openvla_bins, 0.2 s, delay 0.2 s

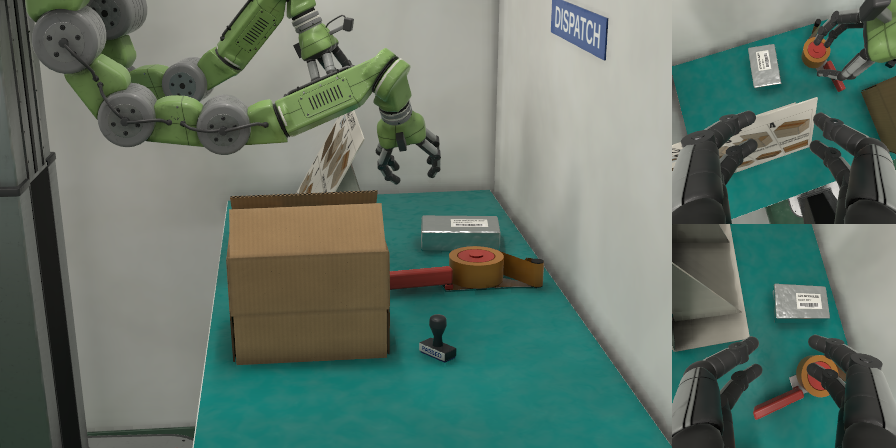R 154 -111 1997, 26 64 73, 97 -16 -20, 55, tips 18 -35 147, 18 35 147, -18 35 147, -18 -35 147. L 12 -273 2092, 44 88 17, -28 32 -90, 64, tips 18 40 147, 18 -40 147, -18 -40 147, -18 40 147. Base. Camera 765, -2 -95 -32

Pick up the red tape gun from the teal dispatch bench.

129 146 119 99 92 89 112 128 128 128 128 128 128 128 128 128 128 128 128 128 128 128 128 128 128 130 128 128 128 128 128 128 128 128 128 128 128 128 128 128 128
